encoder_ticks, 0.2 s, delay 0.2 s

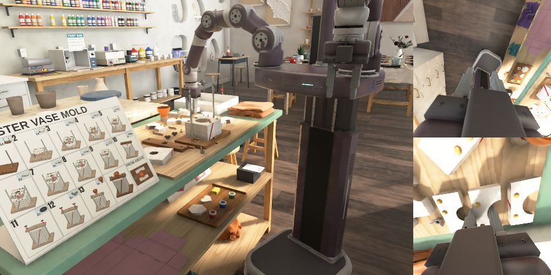R joints 79 53 29 69 0 28 -98, 150 -630 910, 0 0 -100, 33 -94 0, 30. L joints 20 -3 30 112 0 42 0, 340 288 1156, -1 0 -100, 35 -94 0, 42. Torso joints 849. Base. Camera 1047 649 1307, -58 -74 -34, -78 62 -3
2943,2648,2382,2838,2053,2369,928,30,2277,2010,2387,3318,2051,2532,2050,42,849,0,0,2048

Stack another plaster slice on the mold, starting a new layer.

2942,2631,2380,2848,2054,2382,929,20,2276,2010,2387,3318,2051,2531,2051,42,849,0,0,2048
